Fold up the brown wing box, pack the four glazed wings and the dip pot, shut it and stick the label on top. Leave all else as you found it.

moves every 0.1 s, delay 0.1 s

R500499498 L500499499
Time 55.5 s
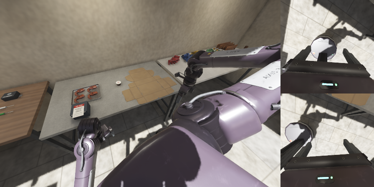C546 R573628361500600500568500573110e597522299 L447648291500600500568500573110e455626207 E453546

R500496498 L500497499
R500490499e500492502 L500490498e500491501
R500482499e500483502 L500482498e500482501
R500476498e500478501 L500476499e500478502
R500474498e500479500 L500475499e499479503
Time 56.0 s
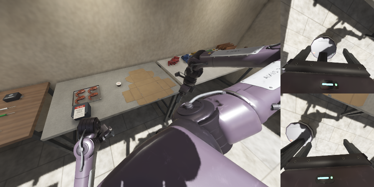C546 R573627361500600500568500573110e597523299 L447647291500600500568500573110e455627207 E453546

R500476499e500480501 L500477499e499479502
R500479499e500480502 L500479498e500479501
R500481499e500481503 L500481498e500479500
R500486498e500483504 L500486499e500480499
R500494498
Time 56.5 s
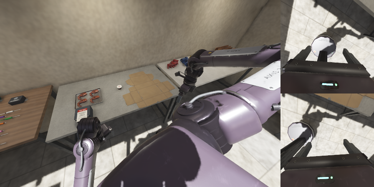C546 R573627361500600500568500573110e597522299 L447647291500600500568500573110e455627207 E453546

hold
hold
hold
R500498498
hold
L500499498 B502497498
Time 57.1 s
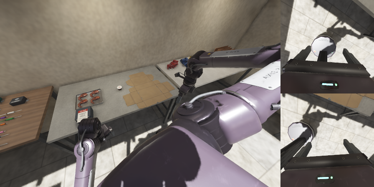C546 R573628360500600500568500573110e597522299 L447648291500600500568500573110e455626207 E453546

B505491495
B508484492
B511478489
B514473486
B516468483
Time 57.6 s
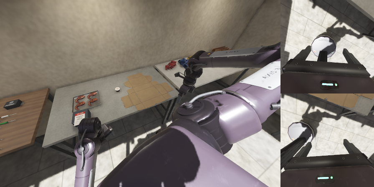C546 R573628361500600500568500573110e597522301 L447648292500600500568500573110e456626208 E453546

B518463480
B521458478
B523455476
B524452475
B525449473
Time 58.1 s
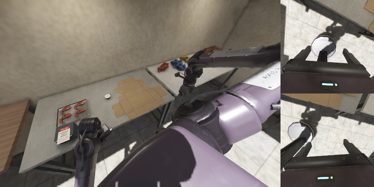C546 R573628361500600500568500573110e597522300 L447648291500600500568500573110e455626208 E453546

B526446472
B527445471
B527445471
B527445471
B527445471
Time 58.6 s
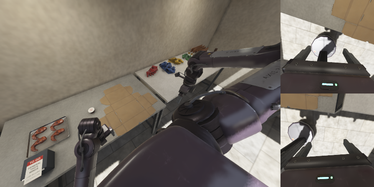C546 R573628361500600500568500573110e597522299 L447648291500600500568500573110e455626206 E453546

B527446472
B526448473
B524451474
B522454476
B521458478
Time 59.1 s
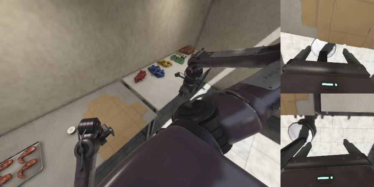C546 R573628360500600500568500573110e597522298 L447648290500600500568500573110e455626206 E453546

B519462480
B517467482
B514472485
B511478488
B508484491
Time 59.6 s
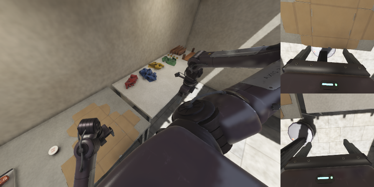C546 R573628360500600500568500573110e596521298 L447648290500600500568500573110e455626205 E453546

B506490495
B503495498
hold
hold
hold
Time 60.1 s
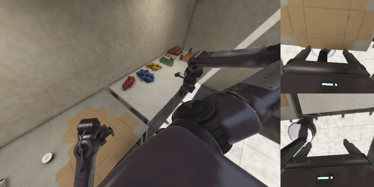C546 R573628360500600500568500573110e597521298 L447648290500600500568500573110e455626206 E453546

hold
hold
hold
hold
hold
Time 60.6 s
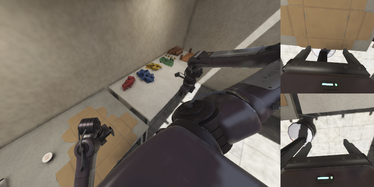C546 R573628361500600500568500573110e597522299 L447648291500600500568500573110e455626207 E453546

hold
E513503
E540509
E574517
E604524
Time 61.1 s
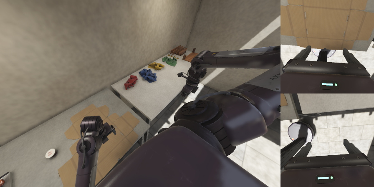C547 R580628356500600500572500570110e600521294 L450648294500600500572500569110e454625209 E456547

L500499499 E622528
E624529
E609526
E580519
hold
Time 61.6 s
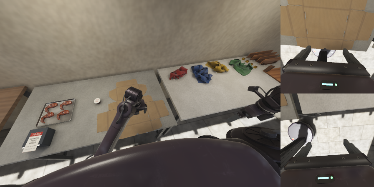C555 R638625290500600500599500516110e619519227 L495645312500600500599500516110e450623241 E491555

hold
hold
hold
hold
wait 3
L499498502503502500500
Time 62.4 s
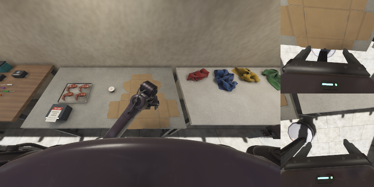C557 R645624268500600500600500501110e617518209 L508644312500600500600500501110e452622249 E500557

L498495507507505501500
L498491512512508503500
L498488516517512504500
L499485518520516504500
L501483516522520505500
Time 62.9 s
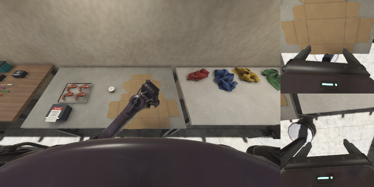C557 R645624268500600500600500501110e617518209 L508641318497598518599505489110e446622254 E500557

L503483512524524506500
L503486506524527507500
L501491498521529508500e459482525
L498498490517531509500
L492506482513532511500
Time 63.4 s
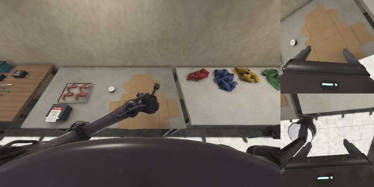C557 R645624268500600500600500501110e617518209 L509633323504582558582530452110e424615267 E500557

L484513475508531512500
L476519469503529513500
L469523465499526513500e462468507
L462524464496522513500e466468504
L459523465494518512500e470471498
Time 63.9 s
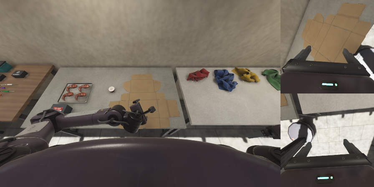C557 R645624268500600500600500501110e617518209 L500641309521577561536552422110e400597276 E500557

L460520467493514511500e474476494
L463516471492511509500e479479491
L469512475493508508500e484484492
L477508481495505506500e490490495
L485505488496502503500e494494497
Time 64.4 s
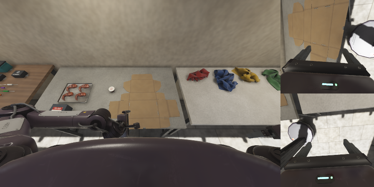C557 R646624268500600500600500501110e618518209 L480651292518587545504545411110e387582274 E500557

Le497498498
hold
hold
L499500499
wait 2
L498500499
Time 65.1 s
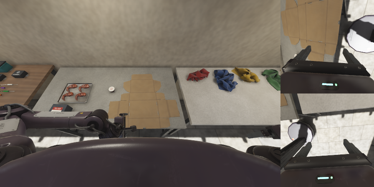C557 R645624268500600500600500501110e617518209 L476652289517589542501542409110e385581273 E500557

L498500498
hold
hold
R488503505 L499511498500501500489
R475508513 L499523499500501500470
